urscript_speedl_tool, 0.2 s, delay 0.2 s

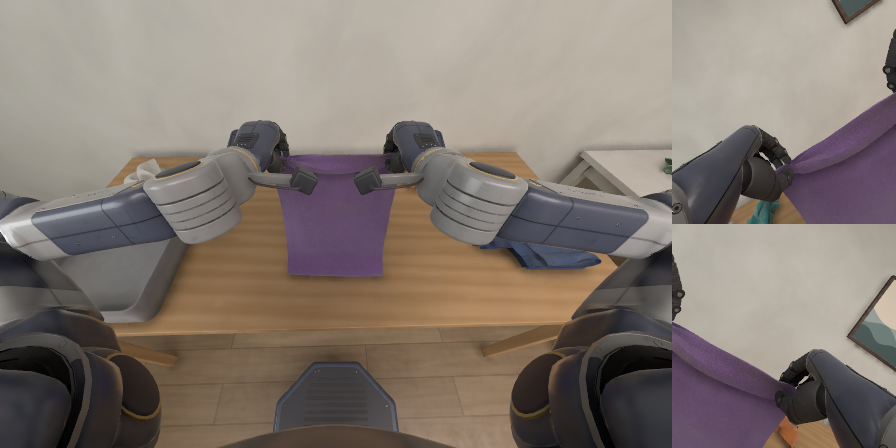R 106 270 368, -10 82 56, 1 -57 82, 2, tips 17 45 121, 21 61 125, 4 62 125, -12 57 122, -27 59 109. L -105 270 369, 10 82 56, 0 57 -82, 6, tips 16 -42 122, 20 -63 126, 3 -63 125, -13 -57 122, -27 -59 109. Base. Head 0 52. Camera 1425, 0 79 62, 100 0 0

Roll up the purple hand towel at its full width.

speedl(in_tool([-0.014, 0.034, 0.148, 0.05, 0.00, 0.01]), a=5) # right
rq_move(255) # right
set_thumb([0.000, 0.000, 0.000]) # right
set_index([0.000, 0.000, 0.000]) # right
set_middle([0.000, 0.000, 0.000]) # right
set_ring([0.000, 0.000, 0.000]) # right
set_little([0.000, 0.000, 0.000]) # right
speedl(in_tool([-0.013, -0.034, 0.150, -0.04, 0.00, 0.00]), a=5) # left
rq_move(255) # left
set_thumb([0.000, 0.000, 0.000]) # left
set_index([0.000, 0.000, 0.000]) # left
set_middle([0.000, 0.000, 0.000]) # left
set_ring([0.000, 0.000, 0.000]) # left
set_little([0.000, 0.000, 0.000]) # left
set_base([0.000, 0.000, 0.00])
set_head([0.00, 0.00])
